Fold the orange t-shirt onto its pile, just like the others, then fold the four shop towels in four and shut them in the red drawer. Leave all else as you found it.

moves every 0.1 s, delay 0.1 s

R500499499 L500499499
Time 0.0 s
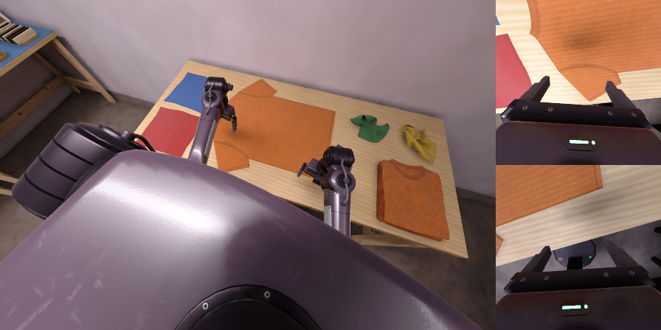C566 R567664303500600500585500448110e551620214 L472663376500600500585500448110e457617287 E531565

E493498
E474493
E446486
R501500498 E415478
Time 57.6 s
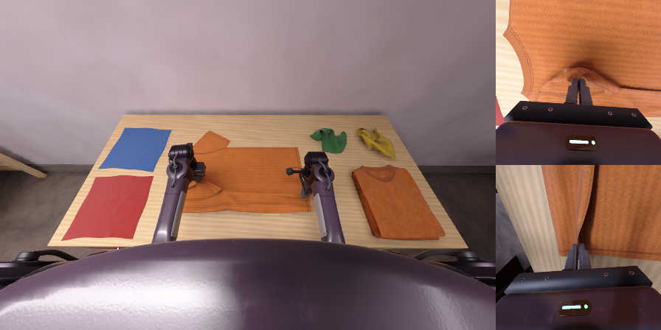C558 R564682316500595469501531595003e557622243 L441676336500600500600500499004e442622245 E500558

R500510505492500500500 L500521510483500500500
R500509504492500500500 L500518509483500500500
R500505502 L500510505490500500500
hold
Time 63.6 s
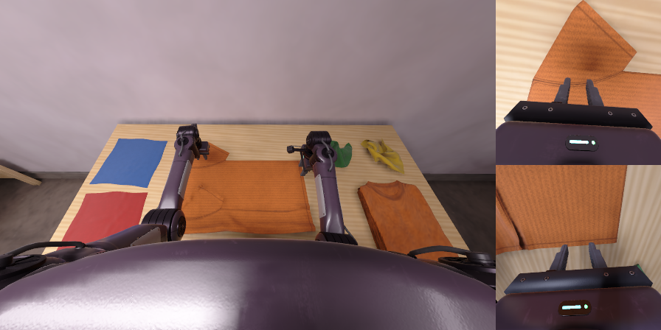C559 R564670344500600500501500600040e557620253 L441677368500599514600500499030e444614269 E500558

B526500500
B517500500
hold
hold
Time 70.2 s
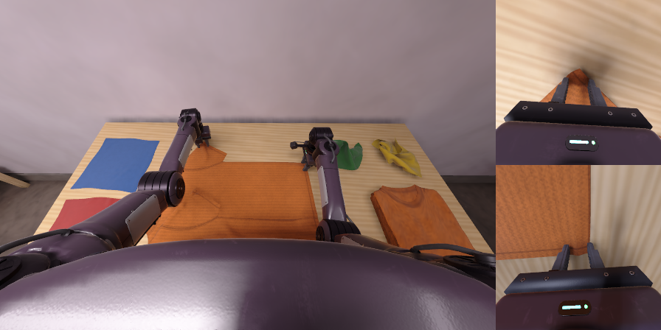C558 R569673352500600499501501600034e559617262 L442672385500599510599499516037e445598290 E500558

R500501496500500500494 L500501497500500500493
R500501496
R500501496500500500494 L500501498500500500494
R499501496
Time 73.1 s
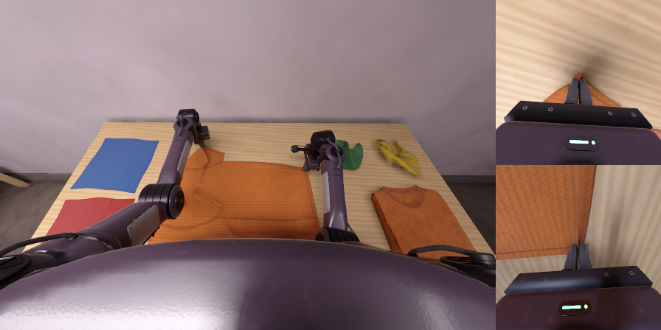C559 R569671346500600502501498600004e558619256 L442667381500599515599497515003e443606281 E500558

R499486494504500500500 L500470481508502501500
R499490493504500500500 L500474478508502501500
R500491491504500500500 L500477475508502500500
R500491490505500500500 L500477473508502500500
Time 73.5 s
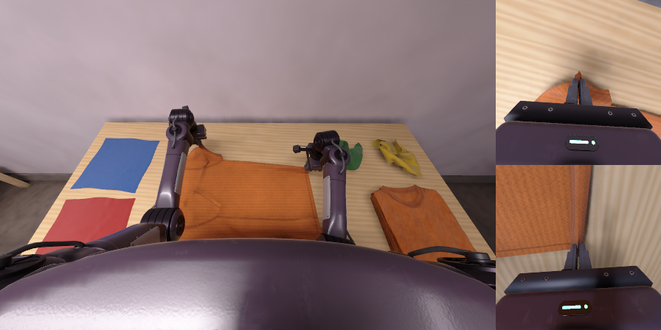C558 R569665345500600509501491600004e555621252 L442654374500596528599497512003e443615268 E500558

R500490490505500500500 L500477473508502501500
R500491490504500500500 L500478473508502501500
R500492489504500500500 L500480472507502501500
R500494488504500500500 L500484471506502501500
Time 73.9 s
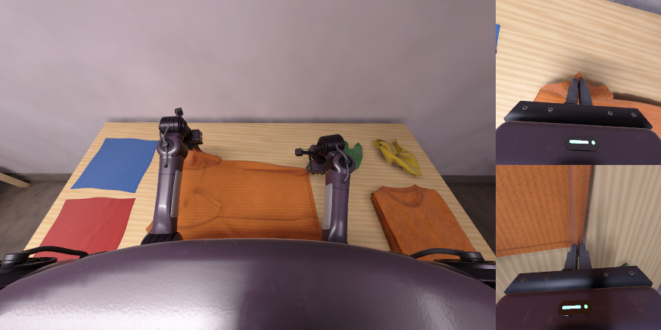C558 R569661341500599515501485599004e553622246 L441645363500592540600496508003e444621254 E500558

R500495488504500500500 L500488469504502501500
R500495487504500500500 L499491466503502501500
R500496486504500500500 L499493466502502501500
R500497486504500500500 L500494466502502501500
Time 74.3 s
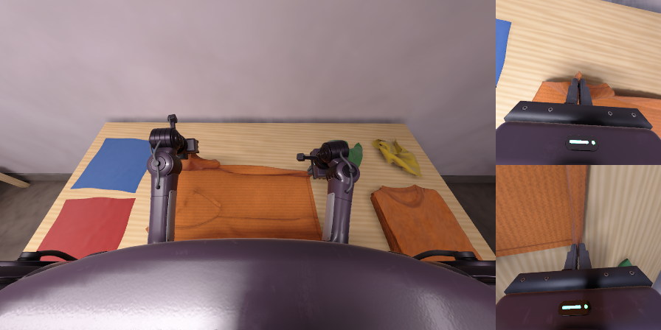C558 R569659336500598521501479598004e550623238 L441639349500588547600497505003e445623239 E500558

R500497487504500500500 L500494466503502501500
R500497487504500500500 L500496466
R500500487505500500500 L500502466502501501500
R500502488505500500500 L500508466502502501500
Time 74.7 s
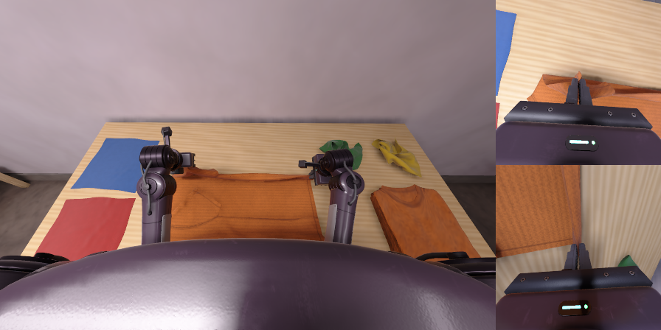C558 R569658330500596527501473596004e548623231 L441637335500587550600498502003e447622223 E500558

R500503488505500500500 L500510466
R500503488505500500500 L500511467501501500500
R500504488504500500500 L500512467501501501500
R500504488504500500500 L499512468502502501500e504478460
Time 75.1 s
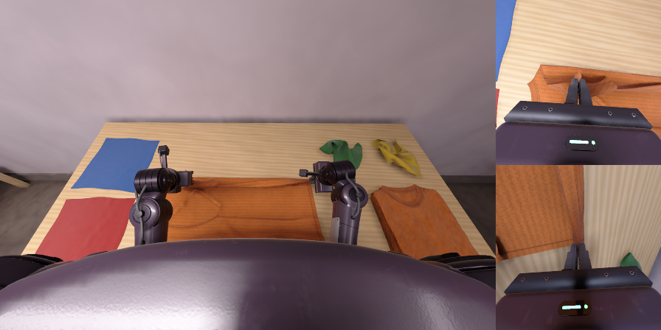C558 R569659325500594534501466594004e547622222 L441641320501586552600499500003e452616205 E500558

R500505489505500500500 L499516470502501501500e501477463
R500507490505500500500e513496479 L500522473502501500500e503476467
R500509491505500500500e517495479 L501524475503500500500e501476470
R500510491505500500500e514494479 L501524475503500500500e500475473
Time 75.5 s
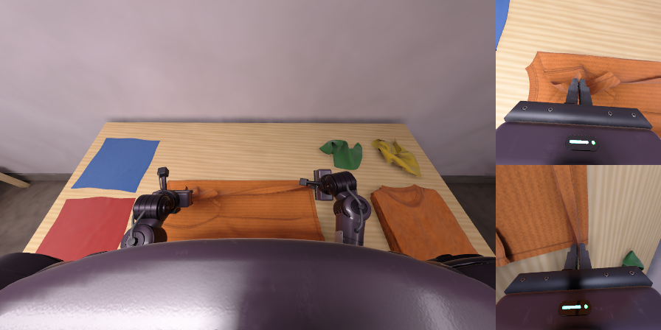C558 R569662321500592540501460592004e550620213 L441648308501584554600500499003e453606189 E500558

R500510492505500500500 L500525476503500500500
R500510492505500500500 L499526477503500500500
R500511493505500500500 L499527479504500500500
R500511494504500500500 L499527482505500500500
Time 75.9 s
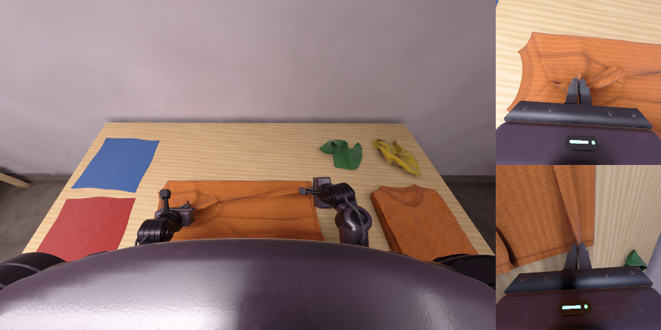C558 R569666318500589547501453589004e555617204 L441659298501581558600500499003e452596178 E500558

R500507496503500500500 L500517488
L500506495
L500501499
hold
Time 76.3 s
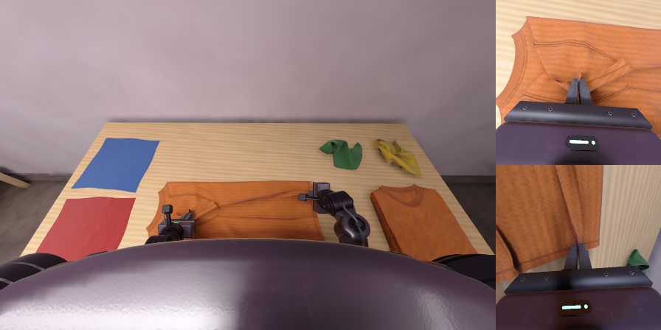C558 R569669316500586550501450586004e558615201 L441667293501579562600500499003e452592175 E500558

hold
hold
L499500500
L499500501
hold
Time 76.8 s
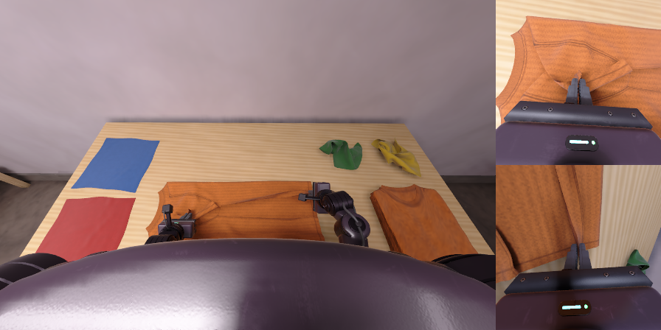C558 R569669316500586550501450586004e558615200 L441667293501579562600500499003e452592175 E500558

hold
L500500499
hold
R499499499498500500526 L500500499498500500537
R500498498494500500500 L500500498494500500500
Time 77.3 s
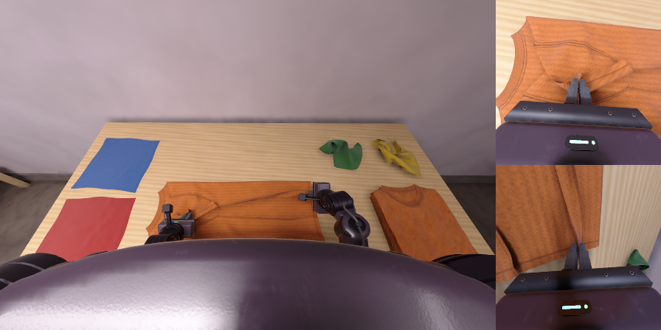C558 R569669316500587550501450587004e558615201 L441667293501579561600500499003e452593175 E500558

R500498498491500500500 L500500498491500500500
R500499499490500500500 L500500499491500500500
R499500499489500500500 L499500499491500500500
R499500498489500500500 L499500499491500500500
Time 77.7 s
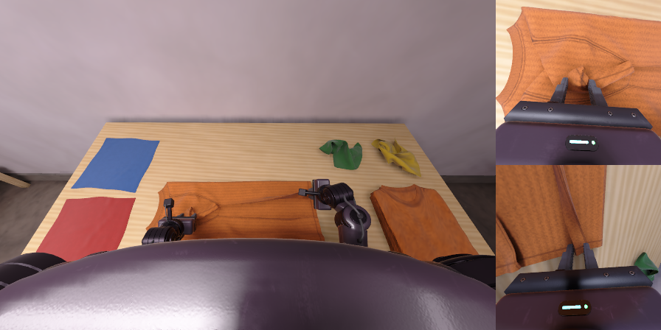C558 R569669316500593538501462593026e554618207 L441667292500586551600500499040e452595178 E500558

R499499498490500500500 L500500498491500500500
R500499498490500500500 L500500498492500500500
R500499499492500500500 L500500498493500500500
R500499499496500500500
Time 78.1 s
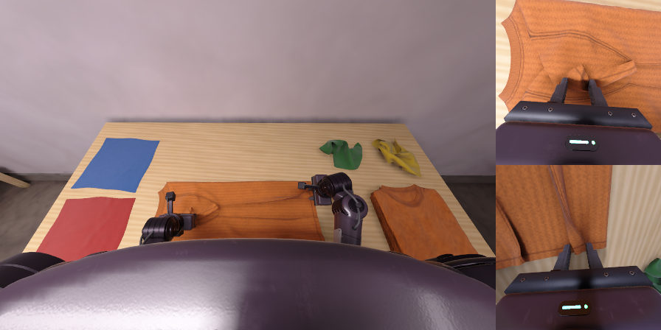C558 R568669315500597523501477597030e549621216 L441667292500592540600500499040e451600181 E500558

hold
hold
L500499499
hold
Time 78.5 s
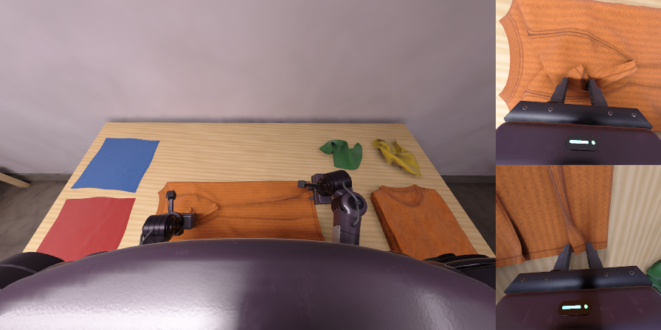C558 R569669315500598521501479598030e548621218 L441667291500593538600500499040e451601182 E500558

hold
R500500500
hold
hold
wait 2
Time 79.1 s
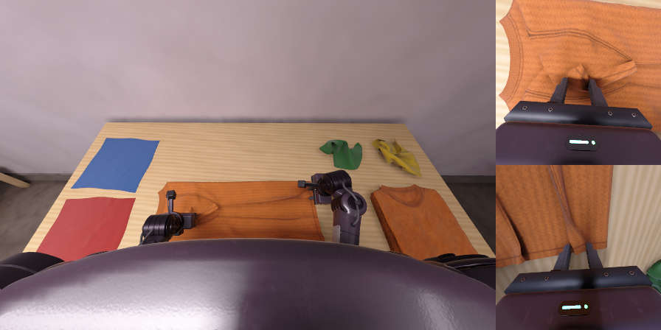C558 R569669315500598521501479598030e548621218 L441667292500593538600500499040e451601182 E500558

Re500499496
hold
Re500499495
R500499500
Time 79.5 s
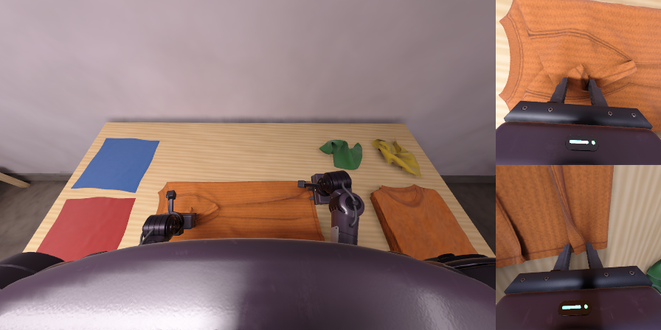C558 R569669315500598521501479598030e548621217 L441667292500593538600500499040e451601182 E500558

hold
R499499499500500500514 L500500499500500500490
R493498498497500500500e510500498 L500500499498500500500
R485497498495500500500e516501500 L501500498497500500500
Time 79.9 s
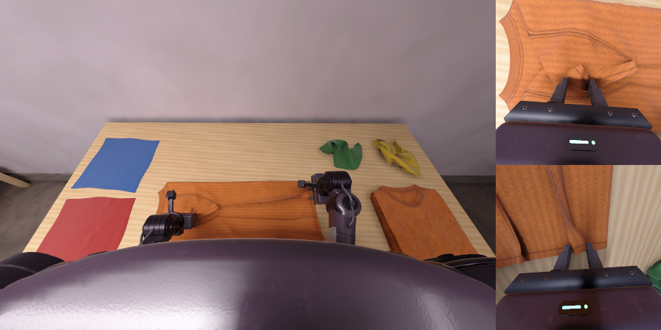C558 R568669315500598521501479598030e547621217 L441668291500593537600500499040e451601182 E500558

R479496495493500500500e519502504 L501500498497500500500
R480496495493500499500e516503507 L500501497496500500500
R481498496493500499500e512502508 L501500495496500500500
R482502496493500500500e508502508 L501500493496500500500
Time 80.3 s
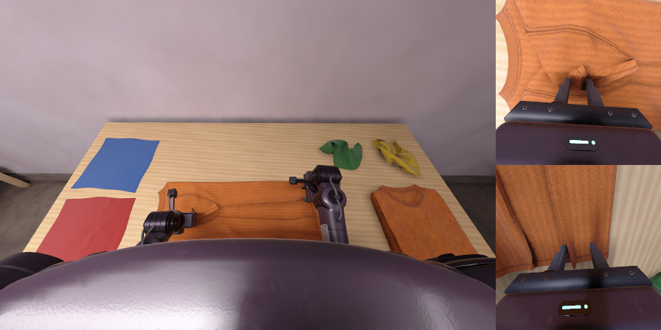C558 R560668314501599511501489599044e554621218 L441668291500595532600500499030e449603184 E500558

R482505494494500501500e505501507 L501500490495500500500
R483506494495500501500e503501506 L501500489495500500500
R492505493496500500500e501500503 L501500488496500500500
R502503492497500500500 L500500488496500500500
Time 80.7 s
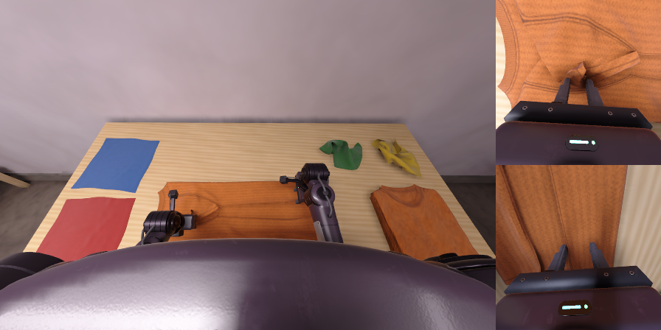C558 R553670312500600502501498600044e557622221 L442668287500597525600500499030e448603184 E500558

R510502491 L500500488496500500500
R515501491 L500499488496500500500
R518500491 L500499488497500500500
R518499491 L500499488497500500500
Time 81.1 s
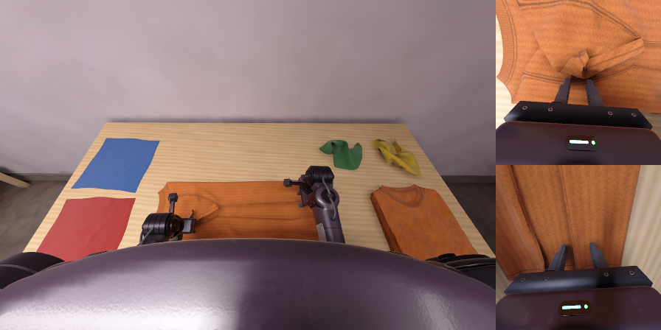C558 R558671309500600500501500600044e556622219 L441668282500598519600500499030e448601182 E500558

R518499491 L500498488496500500500
R518500491 L500498488496500500500
R518500491 L500498488496500500500
R518499492 L500497488497500500500
